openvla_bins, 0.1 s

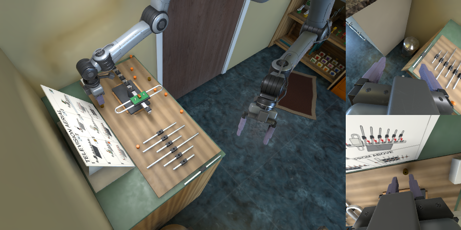R -361 -76 1085, -4 54 84, -60 -68 41, 31. L 310 84 862, -24 92 31, -94 -30 15, 94. Base. Camera 967, 4 -54 -84

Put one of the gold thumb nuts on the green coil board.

125 129 129 128 128 128 84 128 128 128 128 128 128 255 128 128 128
